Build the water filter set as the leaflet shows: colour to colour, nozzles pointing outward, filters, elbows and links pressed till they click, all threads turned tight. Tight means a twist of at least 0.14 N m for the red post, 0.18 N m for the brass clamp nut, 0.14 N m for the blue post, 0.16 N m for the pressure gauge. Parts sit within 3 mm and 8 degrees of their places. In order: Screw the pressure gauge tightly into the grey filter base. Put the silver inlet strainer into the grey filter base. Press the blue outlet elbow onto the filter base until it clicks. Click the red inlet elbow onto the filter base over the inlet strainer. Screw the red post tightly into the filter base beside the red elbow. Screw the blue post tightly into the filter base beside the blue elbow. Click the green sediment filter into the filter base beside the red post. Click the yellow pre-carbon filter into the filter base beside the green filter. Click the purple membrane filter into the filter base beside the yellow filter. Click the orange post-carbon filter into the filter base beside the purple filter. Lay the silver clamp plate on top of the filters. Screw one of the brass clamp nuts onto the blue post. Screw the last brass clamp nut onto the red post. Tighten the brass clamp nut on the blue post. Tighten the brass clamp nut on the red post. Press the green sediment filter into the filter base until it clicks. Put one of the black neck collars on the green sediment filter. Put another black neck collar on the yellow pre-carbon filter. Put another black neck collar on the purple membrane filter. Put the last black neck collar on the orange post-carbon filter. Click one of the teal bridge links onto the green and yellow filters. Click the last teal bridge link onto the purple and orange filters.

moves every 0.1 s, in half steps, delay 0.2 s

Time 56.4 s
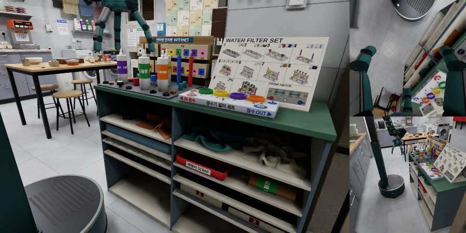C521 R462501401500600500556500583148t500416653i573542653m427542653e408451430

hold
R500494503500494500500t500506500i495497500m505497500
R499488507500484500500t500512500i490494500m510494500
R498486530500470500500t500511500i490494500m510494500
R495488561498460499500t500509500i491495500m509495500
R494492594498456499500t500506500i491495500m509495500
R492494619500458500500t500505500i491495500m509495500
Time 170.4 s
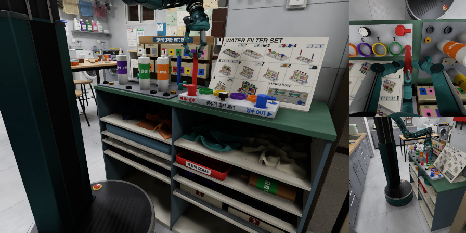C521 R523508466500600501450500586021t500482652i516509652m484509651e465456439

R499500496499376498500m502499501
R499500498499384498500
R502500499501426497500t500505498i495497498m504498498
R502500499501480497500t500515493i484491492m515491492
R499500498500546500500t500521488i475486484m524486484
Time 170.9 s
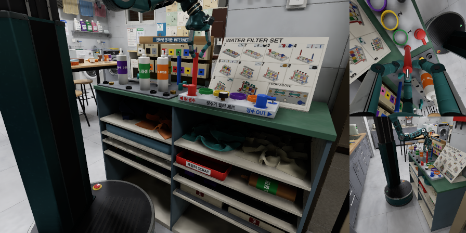C521 R523508466500600500400500500022t500481653i517510652m484509652e454463428

R498500501501596502500
R500500500501618502500t500520489i476486484m525486483
R500498500500624500500t500516492i480489488m520489488
R500498500498626501500t500505498i493496497m507496497
R501498502498608501500t500499500i501500500m499500500
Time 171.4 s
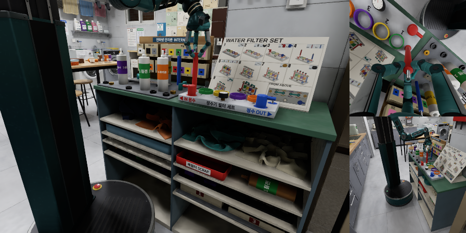C521 R523508466500600501418499557016t500485651i514508651m486508651e458461432

R501498502498524501500t500499500m499501500
R500500500500434500500t500498500i501501500m498501500
R497500499500386500500i501501500m498501500
R497500499500378500500m501499500
R499500498500376500500t500505498i495497498m505497498
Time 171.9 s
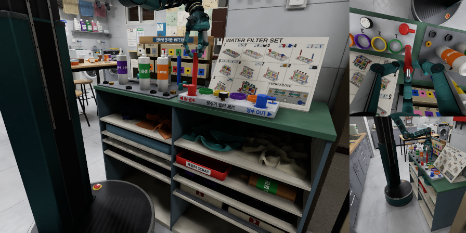C521 R523508466500600501433500574021t500481652i517510652m484509652e463458437

R502500499499384498500t500514494i484491492m516491492
R502500499499426498500t500521489i475485484m524486484
R500500500499480498500t500521488i474485482m526485481
R500500500500544500500t500518490i477487485m523487484
R500500500501594502500t500514493i483490490m518490489
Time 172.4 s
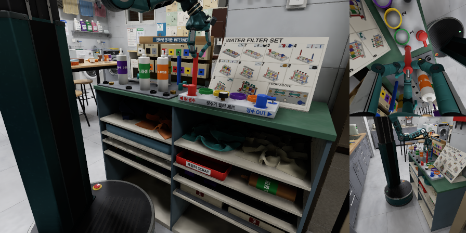C521 R523508466500600500400500495016t500484651i514508651m486508651e454463426

R500498500500620500500
R500498500500624500500t500511495i486492492m515491492
R500500500500624500500t500504498i495497497m505497497
R500498500500608500500t500499500i501500500m499500500
R500500500500526500500
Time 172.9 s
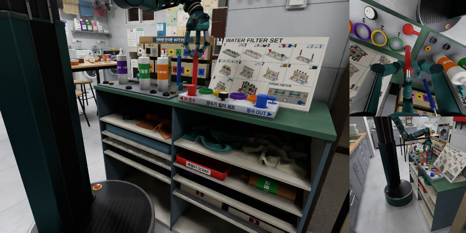C521 R523508466500600501433499574016t500484652i514508651m486508651e460459434

R500500500500434500500t500499500i501501500m499501500
R500500500500386500500t500498500i501501500m498501500
R499498498500376500500t500499501i502501501m501500501
R499500498499376498500t500503499i496498499m504498499
R500500500499384498500t500513494i485491492m515491492
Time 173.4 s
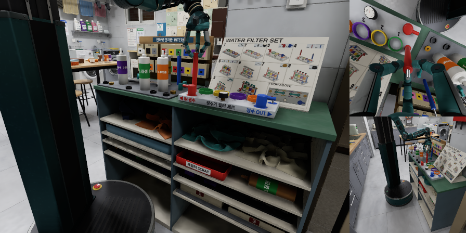C521 R523508466500600501418499557022t500481652i517510652m483510652e460459434

R502500499499426498500t500521489i475485484m524486484
Rt500522488i475485482m526485481
R500498500502496499500t500520489
hold
Rm525486482
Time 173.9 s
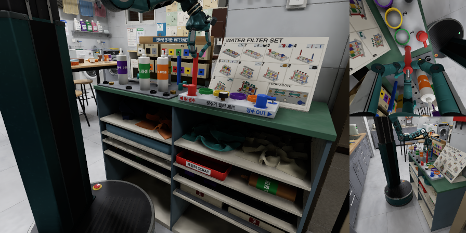C521 R523508466500600500400500495016t500484651i514508651m486508651e453463426

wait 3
R500496500
hold
hold
R500496500500548500500
R500498500500598500500
R500498500500622500500
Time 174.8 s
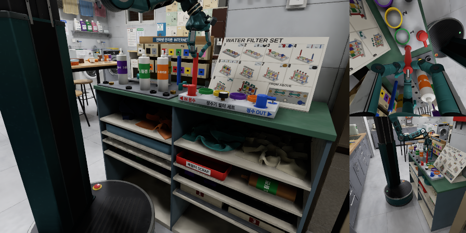C521 R523508466500600501400500498016t500484651i514508651m486508651e453463426

R500496500500624500500t500515492i481489488m520489488
R500496500500624500500t500505498i493496497m507496497
R500496500500608500500t500499500i501500500m499500500
R500498500500526500500t500499500
R500498500501434502500t500499499i501501499m499501499
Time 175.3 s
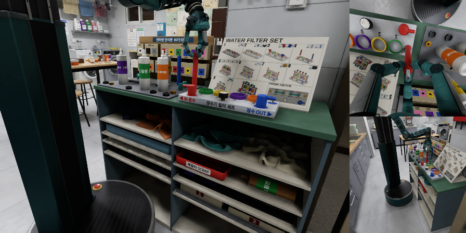C521 R523508466501600501451500587017t500483652i515509651m486508652e463458437

R498500501499386503500t500498499i501500499m498501499
R497500499500376500500t500498501i502501501m500500501
R499500498499376498500t500502500i497498500m503498500
R499500498501384497500t500512495i486492493m514492493
R502500499501426497500t500520489i475486484m524486484
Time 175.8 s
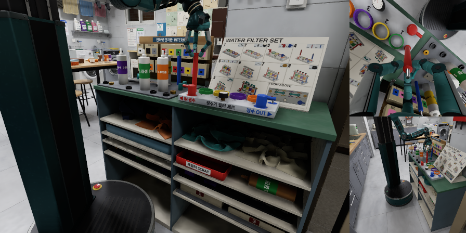C521 R523507466499600500407499538023t500480652i518510652m484509651e458460432

R501500497501480497500t500520489i475485483m525486482
R499500498500544500500
R499500498501596502500
R500500500501620502500
R500500500500624500500t500514493i481489489m519489488
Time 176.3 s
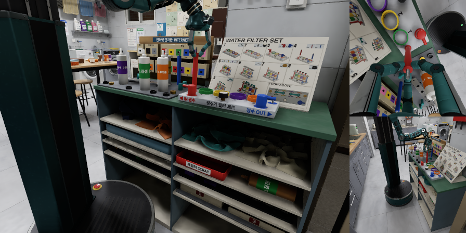C521 R523508466500600501401500517016t500484650i514508650m487508650e454463427

R500500500498624501500t500505498i493496497m507496497
R500498500498608501500t500499500i501500500m499500500
R500500500500526500500t500499500
R500500500500434500500t500498500i501501500m499501500
R497500499500386500500
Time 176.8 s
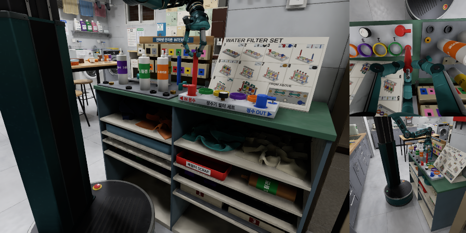C521 R523507466501600500462500592019t500482651i516509651m485509651e466456439

R497498499500376500500t500497501i502501501m500500501
R499500498500376500500t500501500i497498499m503498499
R502500499499384498500t500511496i486492493m514492493
R502500499501426497500t500520490i476486485m523487484
R502500499501478497500t500520489i476486483m525486482
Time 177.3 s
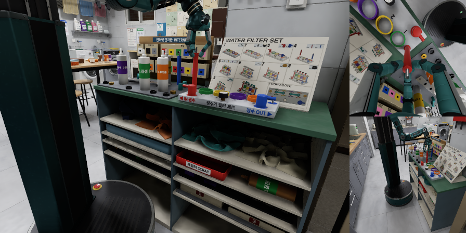C521 R523508466499600500401499517020t500480651i516509651m485509651e456462430

R502500499502544499500
R500498500501596502500t500516492i479488487m522488486
R502498499500620500500t500515492i481489488m520488487
R502498499500624500500t500511494i485492491m516491490
R500498500500624500500t500504498i495497497m506497497
